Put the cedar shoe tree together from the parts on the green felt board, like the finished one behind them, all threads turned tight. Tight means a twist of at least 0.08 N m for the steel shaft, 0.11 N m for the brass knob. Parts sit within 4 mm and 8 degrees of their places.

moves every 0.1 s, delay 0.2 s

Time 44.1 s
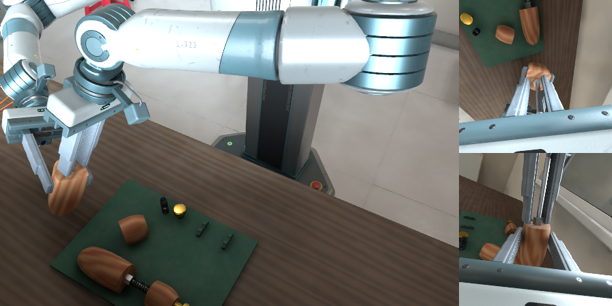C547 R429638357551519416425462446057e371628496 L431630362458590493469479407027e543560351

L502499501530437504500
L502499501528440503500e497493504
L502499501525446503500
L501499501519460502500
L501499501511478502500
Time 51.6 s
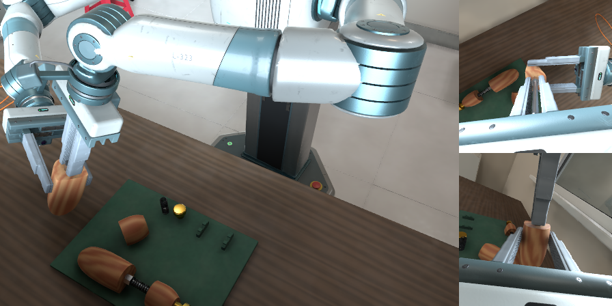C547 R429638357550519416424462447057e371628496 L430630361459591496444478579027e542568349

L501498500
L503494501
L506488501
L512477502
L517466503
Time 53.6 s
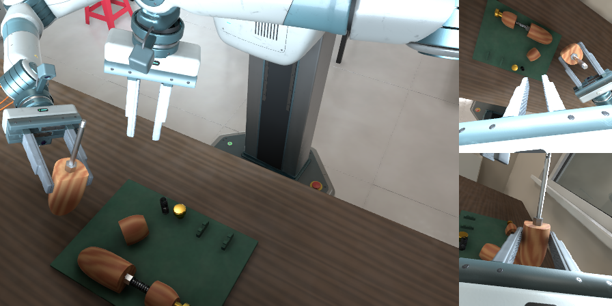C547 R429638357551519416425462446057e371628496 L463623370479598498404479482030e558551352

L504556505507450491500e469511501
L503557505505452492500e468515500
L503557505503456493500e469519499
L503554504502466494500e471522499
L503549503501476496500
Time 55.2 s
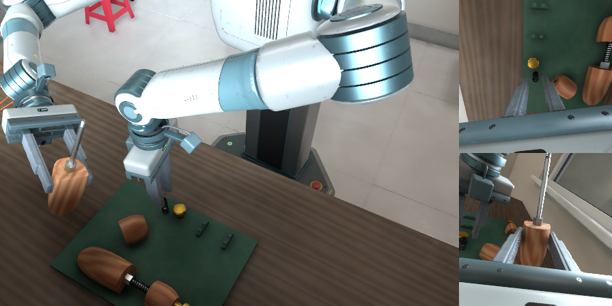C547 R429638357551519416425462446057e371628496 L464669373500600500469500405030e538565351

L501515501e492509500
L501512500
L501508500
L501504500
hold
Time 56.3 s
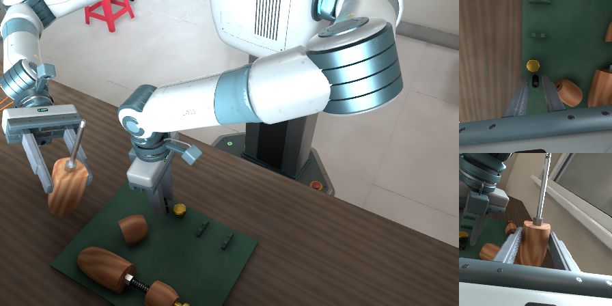C547 R429638357551519416425462446057e371628496 L464676373500600500469500405014e536568350

L501497500
L501492500
L501483500
L501473501
L501463501
L501454500499501500500e509475506
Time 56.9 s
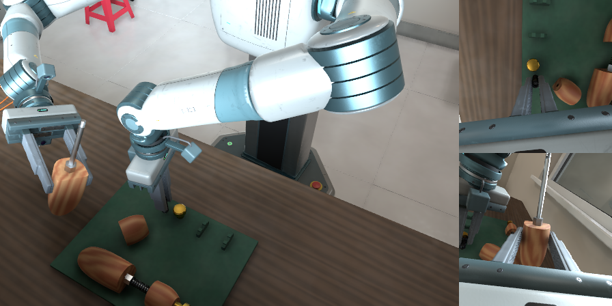C547 R429638357551519416425462446057e371628496 L464672373500600500469500405015e538566351

L501447499499504502500e514472506
L501441498499508504500e521472505
L501437498499513507500e527474504
L500434497498518509500e531476504
L500432495496521510500e533478504
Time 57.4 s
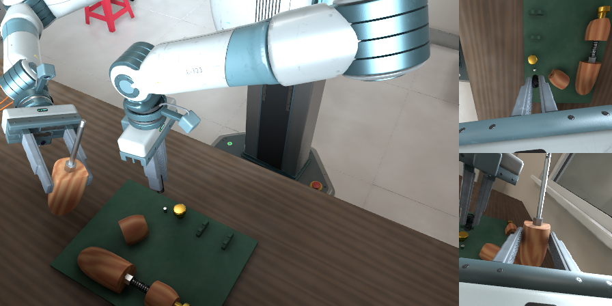C547 R429638357551519416425462446057e371628496 L464650372497600499464498407015e546554353

L500430495495522511500e533481504
L499429495495522511500e532483504
L499429495494522511500e530486504
L497431494494521511500e524488505
L492434493492521511500e518490505
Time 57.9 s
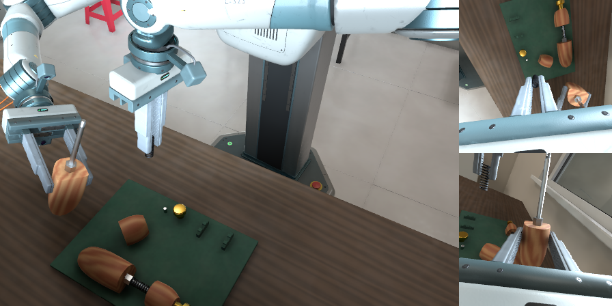C547 R429638357551519416425462446057e371628496 L463620370480598497437485424015e561544355

L484442492492521510500e506494503
L474452489491520510500e495497502
L469467488492517508500
L468482489494513507500
L474493493496508505500
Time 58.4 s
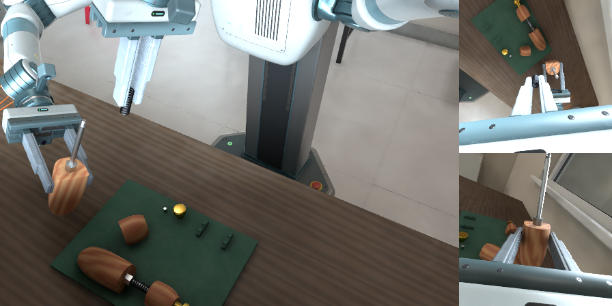C547 R429638357551519416425462446057e371628496 L456594366464593495420466450015e564541357

L484500496
L493502498498502502500
L499501500499501501500
L501500501
hold
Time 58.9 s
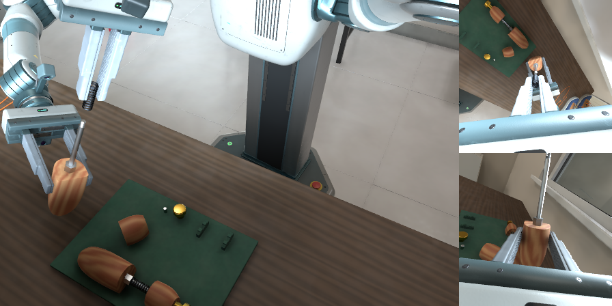C547 R429638357551519416425462446057e371628496 L447592363458591494418460460015e559543356

hold
L501500500
L501501499
L500503499
L500504500
L499504500
L499504500
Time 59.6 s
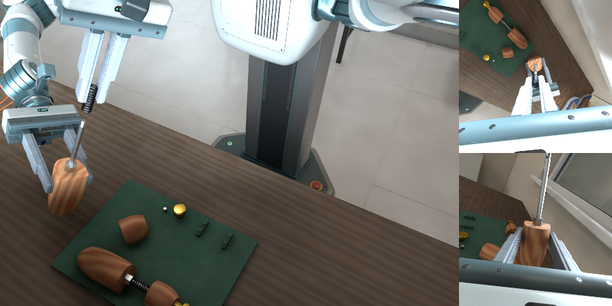C547 R429638357551519416425462446057e371628496 L447593363458591494418459460015e559543356

L498505500
L498505500
L499505501
L499505501
L499505501
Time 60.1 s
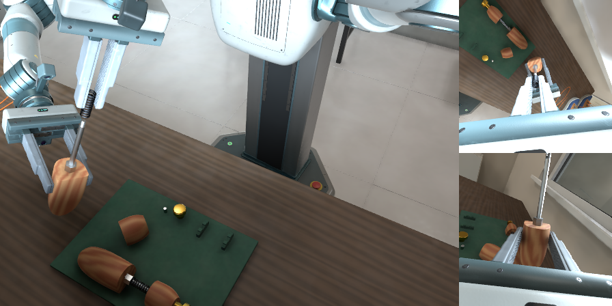C547 R429638357551519416425462446057e371628496 L446595363458591494418459460015e558545355

L499505500
L499505500e496502499
L498505500e496501500
L498505501
L498504501
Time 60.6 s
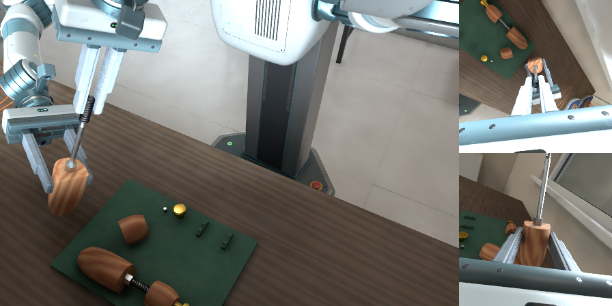C547 R429638357551519416425462446057e371628496 L445598363458591494418460460015e557545355

L499505500
L499505500
L500504500
hold
hold
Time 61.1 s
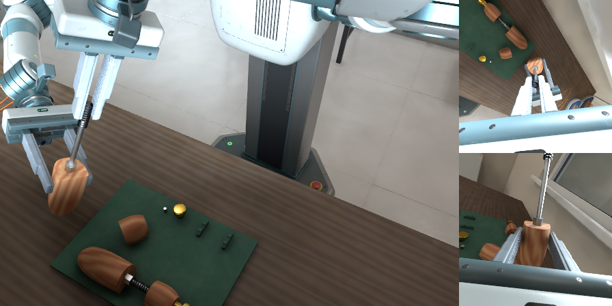C547 R429638357551519416425462446057e371628496 L444601363458591494418459460015e556546355

L501499501
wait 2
L499502500
L497507500
L494515500
L490522500
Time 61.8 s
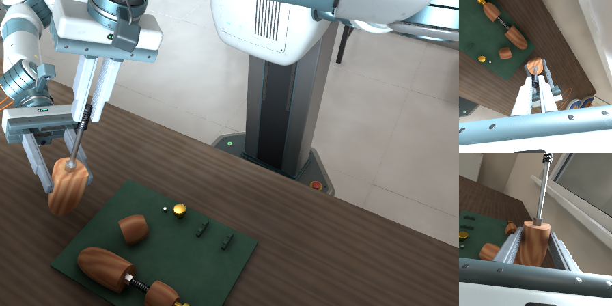C547 R429638357551519416425462446057e371628496 L443602363458591494418459460015e555547354

L487530499
L485533499e483516495
L485533499e483516496
L487529499500500501500e485514497
L491522500
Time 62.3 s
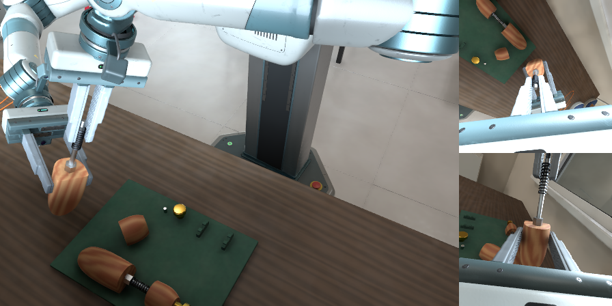C547 R429638357551519416425462446057e371628496 L437615362458591494418460460015e549553353

L494514500
L498507500
hold
hold
hold
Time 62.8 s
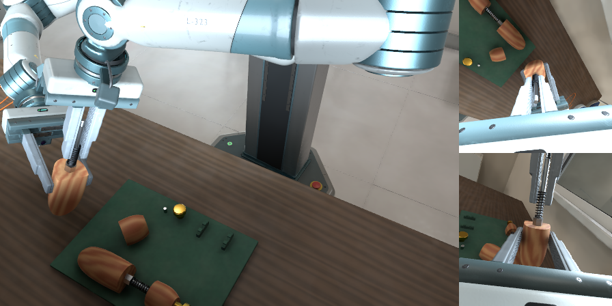C547 R429638357551519416425462446057e371628496 L434622362458590495418459460015e547556352

L501499500500500500514
hold
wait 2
L502498501
L504494501
L507487501
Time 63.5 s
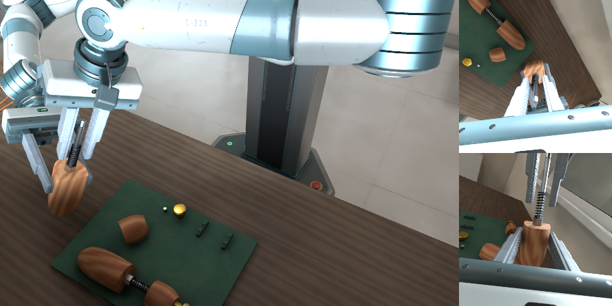C547 R429638357551519416425462446057e371628496 L434622362458590495418459460029e546556352

L511477502
L516467502
L522459503501499500500e518482505
L527456503501497500531
L534464503503491501500
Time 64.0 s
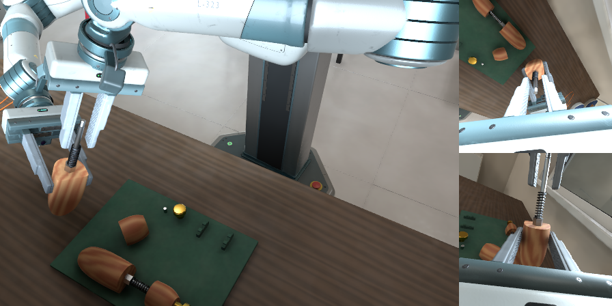C547 R429638357551519416425462446057e371628496 L439612362458590495418459460029e552551353

L540477502505484502500
L542499499509475504500
L540518497512467505500e538500498
L527538496514461506500
L513550496515459507500
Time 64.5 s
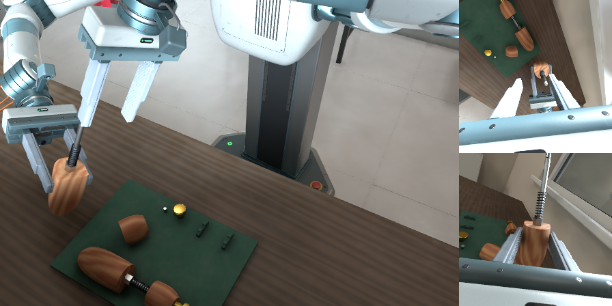C547 R429638357551519416425462446057e371628496 L455605362456589491435461435060e568546353

L498560496516458508500
L488565496516458508500e477520490
L482567496516458509500e468525489
L481567497516458510500e466532488
L482567497515461511500e466543487
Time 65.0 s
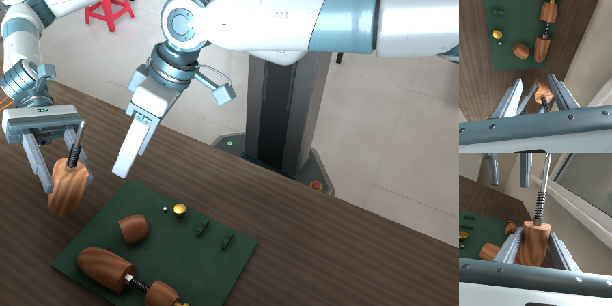C547 R429638357551519416425462446057e371628496 L454631359454587483493477403060e565553350

L484567497514465511500e469550487
L488562497511472509500
L492555499508480507500
L496540500504489504500
L499527501
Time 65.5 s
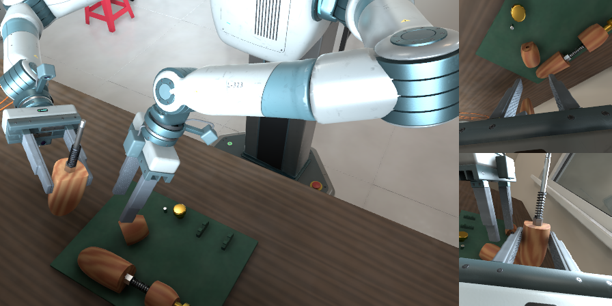C547 R429638357551519416425462446057e371628496 L447660358453585476542498409060e554573345

L500513501
hold
hold
L501499500
hold
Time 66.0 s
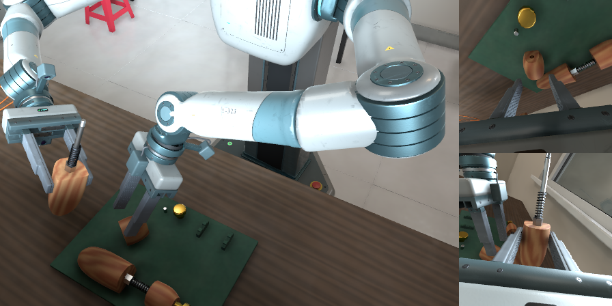C547 R429638357551519416425462446057e371628496 L447667358452584475546500411060e552579344

L501500500
L501502501
L501506501
L501513501
L501519500e495513499
L501523500e494517499
L501524500e495516499
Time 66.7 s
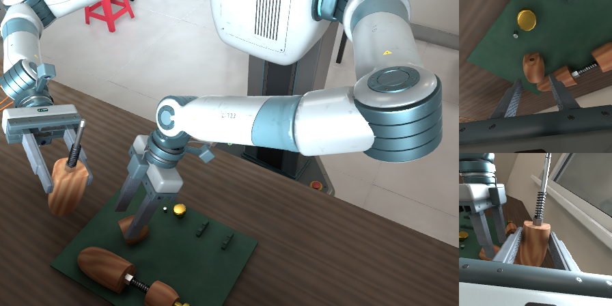C547 R429638357551519416425462446057e371628496 L447672358452584476546500411060e551582343

L502519501e497515499
L502513501
L501506500
L501502500
hold
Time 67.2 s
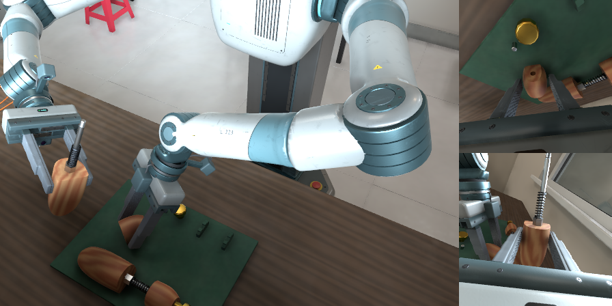C547 R429638357551519416425462446057e371628496 L447679358452584476546500411060e550588343

hold
L501499501500499500460
L501499501500499500460
L501499501500500500460
L501499501500500500490
L501498500500500500490
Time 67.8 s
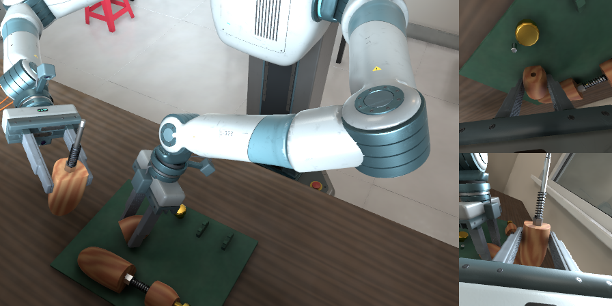C547 R429638357551519416425462446057e371628496 L447680358452584475546500411048e550588343

L501494500500500500490
L501488500
L501477501
L502465501498501499500e502472503
L504453501494504495500
L507444501489508491500
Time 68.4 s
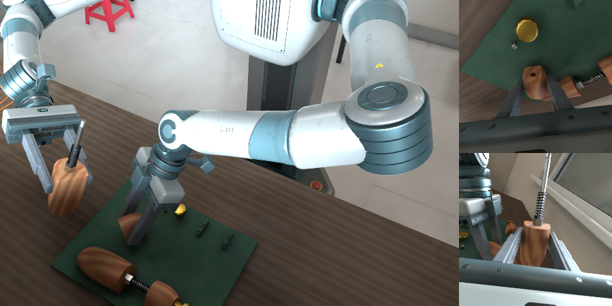C547 R429638357551519416425462446057e371628496 L447675358452584475546500411048e551583343

L510437502483513484500
L514432501479517479500e480426529
L516429502476520474500
L518427502476521470500
L519427502477521468500
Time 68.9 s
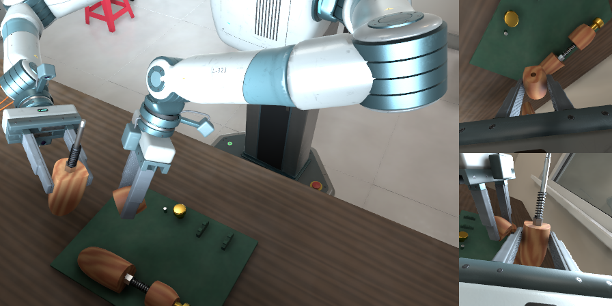C547 R429638357551519416425462446057e371628496 L450649358464586464527472408048e546554353

L519426501478521466500e479441547
L518426502480520464500e480448547
L515427503482520463500e478455548
L507432504485519462500e471466546
L496439504487518462500e462477544
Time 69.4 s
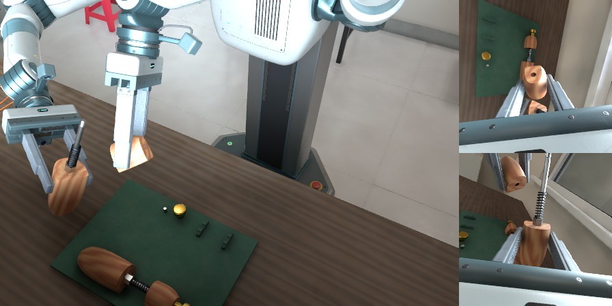C547 R429638357551519416425462446057e371628496 L458617358491581442476442422048e538528373

L483453504490515464500e452490540
L475469503492512469500e447502535
L474486502494509478500
L478499501496506486500
L487505500498503493500
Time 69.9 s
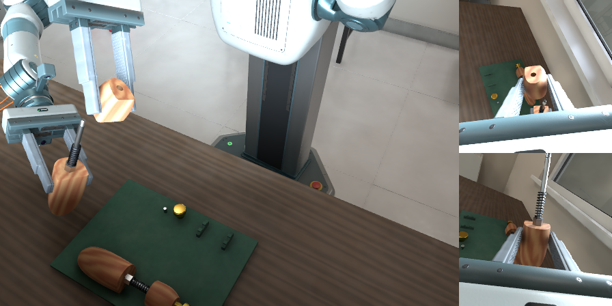C547 R429638357551519416425462446057e371628496 L453595360516569429431457443048e519523390

L494506500
L498504500
hold
hold
hold
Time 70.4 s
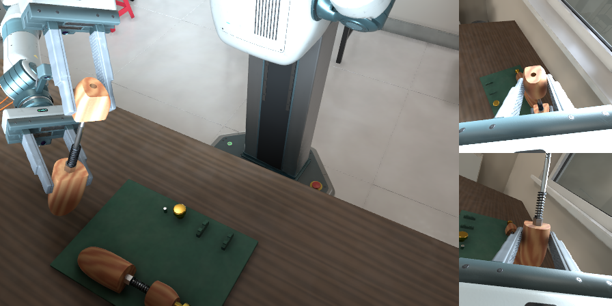C547 R429638357551519416425462446057e371628495 L447597360519565427425462446048e513526392

hold
L501500500500501500500
L501501500
L500503500
L499504500
L499505501
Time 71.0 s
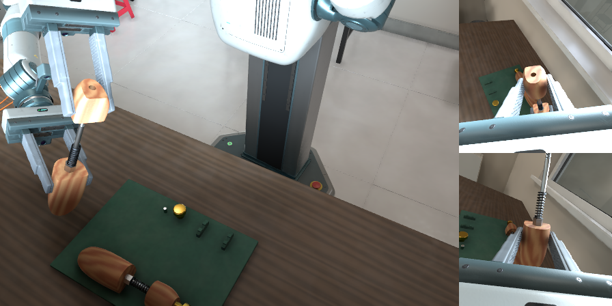C547 R429638357551519416425462446057e371628496 L447598360519565426424462447048e513526392

L499505501
L499505500
L499505500
L499504500
L499504500
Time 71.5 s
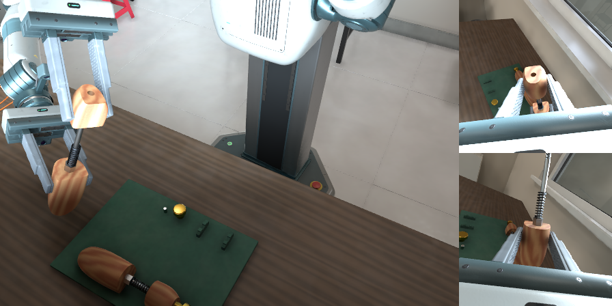C547 R429638357551519416425462446057e371628496 L446601360519565426424462447048e511528392

L499504500
L499505500
L499505500
L499505500
L499505500
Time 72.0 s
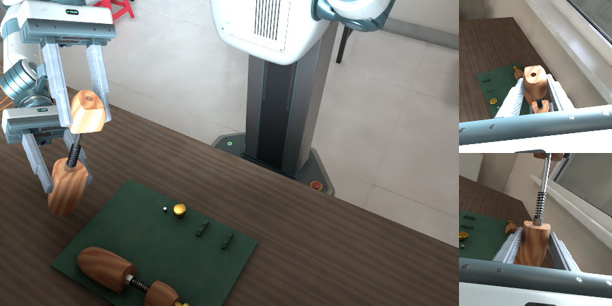C547 R429638357551519416425462446057e371628496 L444603360519565426424462447048e510530391

L499505500
hold
hold
hold
L501501501
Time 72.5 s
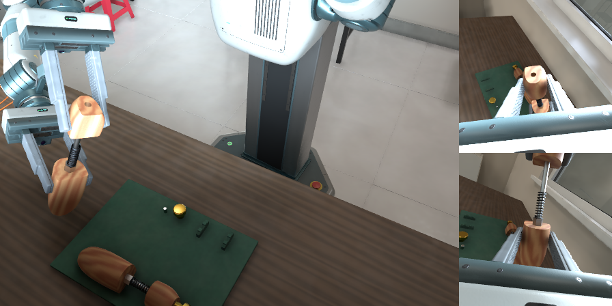C547 R429638357551519416425462446057e371628496 L443605360519565426424462447048e509531391

L499505501
L496511500e490508502
L493516500
L492519500
L492519500
L494515499
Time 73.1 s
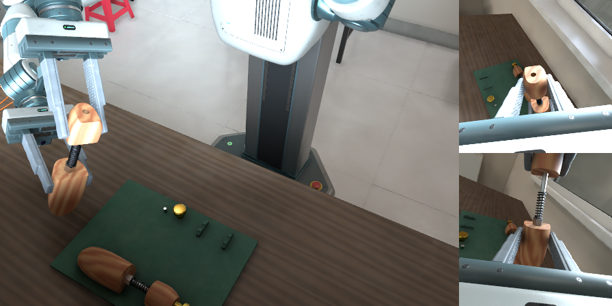C547 R429638357551519416425462446057e371628496 L441611360519565426424462447048e505534392

L496510500
L499505500
hold
hold
hold
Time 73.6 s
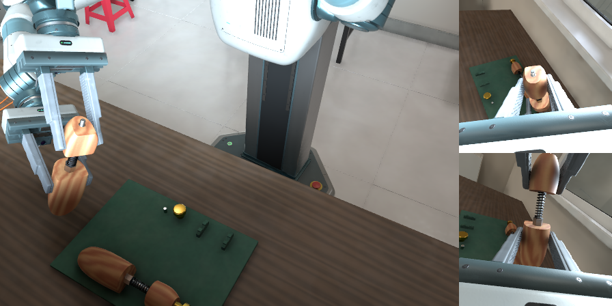C547 R429638357551519416425462446057e371628496 L439615359519565426424462447048e503537391

L502499500499500500512
hold
L501499501
hold
L501496502500500501514
L502492505
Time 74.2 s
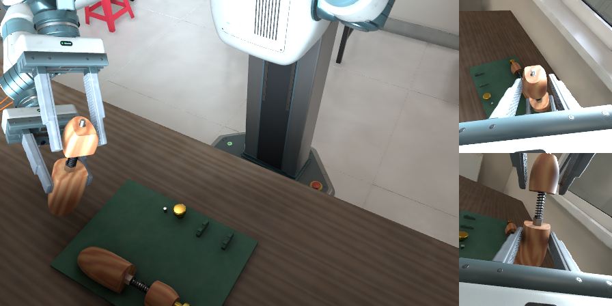C547 R429638357551519416425462446057e371628496 L439615359519564426424462447060e502538391

L502485511
L503476518501499500500
L508473522502497503500e506484510
L516477523504493508500e515481504
L528491519507487515500
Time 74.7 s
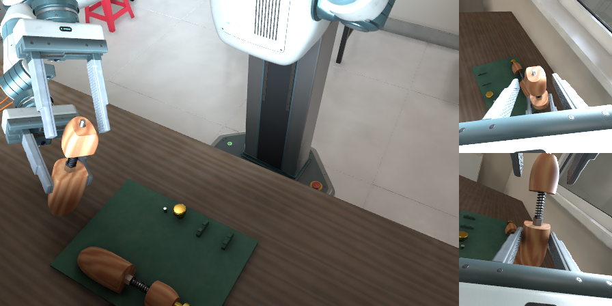C547 R429638357551519416425462446057e371628496 L439609365519565427425461446074e504533394

L539509513511480521500
L545529506515474525500
L544545502517469528500e546509452
L539558502519465527466e543520450
L533566502520463525500e538529450
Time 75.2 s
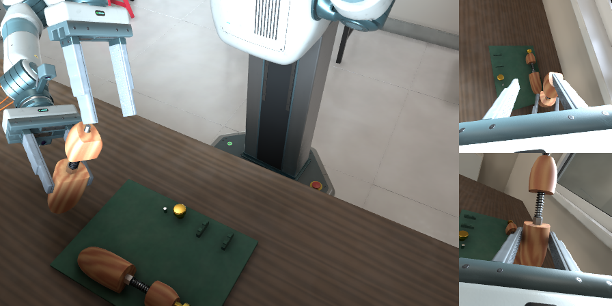C547 R429638357551520416425462446057e371628495 L454614369515582444460453421074e521529382

L528569502521462522500e536538450
L526569502521461520500e536543451
L525570502521461516500e535547454
L523569502520463513500e533551458
L520566501518469510500e527549466
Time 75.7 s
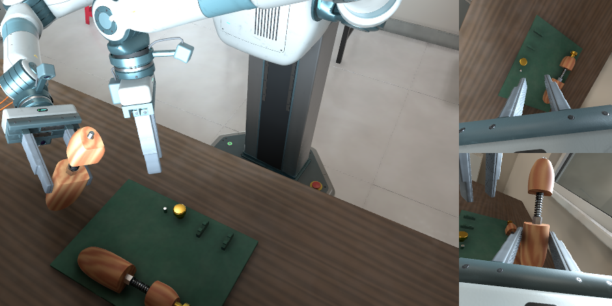C547 R429638357551519416425462446057e371628496 L467644370507598479525478406040e537544361

L515560501514477507500
L510548501509485504500
L505534501
L502520501501497501500
L501509501
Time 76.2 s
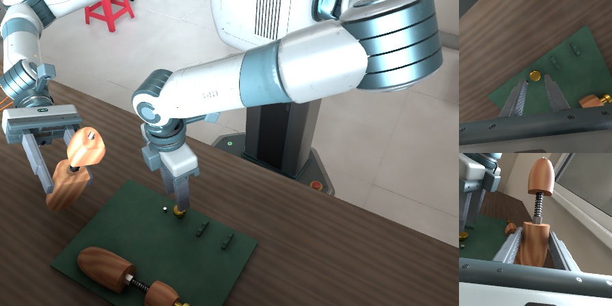C547 R429638357551519416425462446057e371628496 L473669370501600500557500418040e545562350

hold
hold
hold
L501503500
L500506501
L500511501500501500500
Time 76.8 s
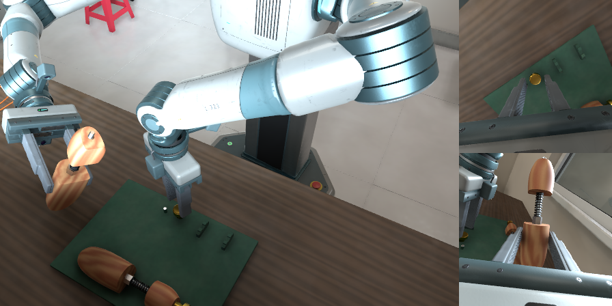C547 R429638357551519416425462446057e371628496 L473672370500600500557500418040e544563350

L500514501
L501514500
L501511500
L501506500
hold
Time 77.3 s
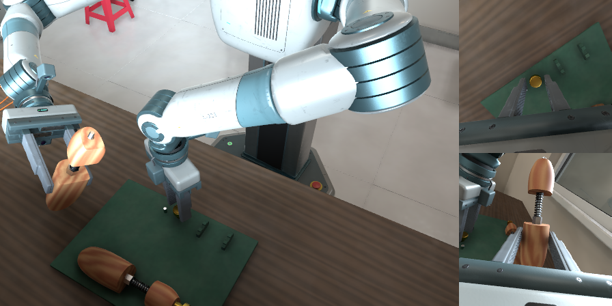C547 R429638357551519416425462446057e371628496 L473678370501600500557500418040e543567349

hold
hold
L501499501500500500460
hold
hold
hold
